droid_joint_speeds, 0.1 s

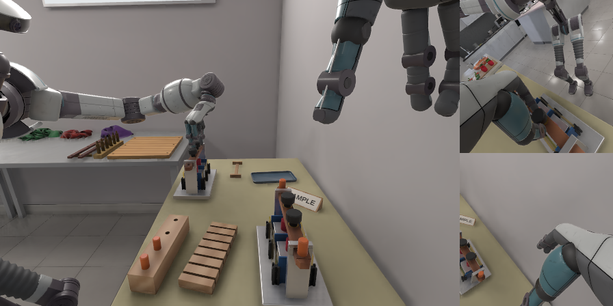R joints 23 110 19 91 105 -64 8, 681 -612 429, 0 0 -100, 100 0 0, 119, tips 21 -14 152, 30 130 154, 6 130 155. L joints 101 42 -60 91 114 -105 -83, 677 171 175, 1 -1 -100, 73 68 0, 17, tips 22 -32 153, 23 -83 155, 9 -56 78. Torso joints 405. Base. Camera 446 -784 461, 35 88 -32, 93 -37 -2

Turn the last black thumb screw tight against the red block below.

[-0.03, 0.01, 0.00, -0.01, 0.01, 0.02, 0.00, 0.00, 0.000, 0.000, 0.000, 0.000, 0.000, 0.000, 0.000, 0.000, 0.000, -0.05, 0.29, -0.02, 0.22, 0.01, 0.69, 0.83, 0.85, 0.000, 0.000, 0.000, -0.002, -0.013, 0.003, 0.000, 0.000, 0.000, 0.005, 0.000, 0.000, 0.00]
